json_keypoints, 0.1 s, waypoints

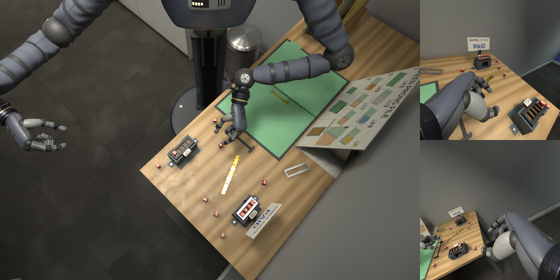R 468 -442 288, -12 81 -57, 99 14 0, 22, tips 15 21 124, 15 73 125, 6 44 74, -10 41 66, -21 39 60. L 409 30 102, 34 -65 -68, -89 -47 0, 22, tips 16 -21 124, 15 -73 125, 6 -43 74, -10 -40 65, -21 -39 60. Base. Camera 755 -15 981, -36 1 -93, 3 100 -1
{"right": {"points": [482.0, -539.9, 356.6, 447.5, -445.4, 288.1, 488.7, -439.6, 287.9], "thumb": [14.6, 21.4, 124.5], "index": [15.2, 72.6, 125.3], "middle": [6.4, 43.5, 74.2], "ring": [-9.7, 40.6, 66.1], "little": [-21.5, 39.2, 59.8]}, "left": {"points": [367.5, 108.2, 183.5, 390.2, 20.7, 101.8, 427.1, 40.2, 102.0], "thumb": [15.5, -21.2, 124.1], "index": [15.3, -72.7, 125.4], "middle": [5.9, -43.1, 73.8], "ring": [-9.8, -40.1, 65.3], "little": [-21.5, -39.2, 59.5]}, "base": [0.0, 0.0, 0.000]}

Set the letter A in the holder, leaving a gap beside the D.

{"right": {"points": [482.0, -539.9, 357.1, 447.4, -445.4, 288.5, 488.4, -439.7, 288.2], "thumb": [14.7, 21.4, 124.5], "index": [15.1, 72.8, 125.3], "middle": [6.4, 43.6, 74.3], "ring": [-9.7, 40.6, 66.2], "little": [-21.3, 39.2, 59.8]}, "left": {"points": [372.9, 150.5, 158.4, 382.5, 61.8, 75.5, 420.7, 75.2, 75.5], "thumb": [15.7, -21.2, 124.1], "index": [15.3, -72.6, 125.4], "middle": [5.8, -43.6, 73.5], "ring": [-10.4, -40.2, 64.8], "little": [-21.4, -39.4, 59.1]}, "base": [-0.1, 0.0, 0.000]}
